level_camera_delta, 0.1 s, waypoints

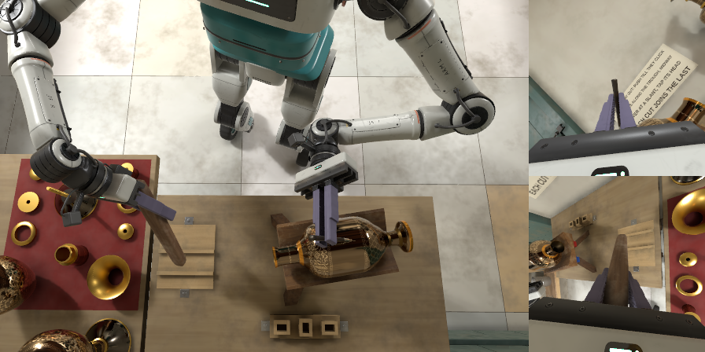R -234 814 128, 49 84 -22, -82 53 21, 38. L 113 687 60, -8 -34 -94, -71 68 -18, 11. Base. Camera 1007, 0 97 25, 100 0 0

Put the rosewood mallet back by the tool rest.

R493545466471495524463 L501500500501500500489 B500500500
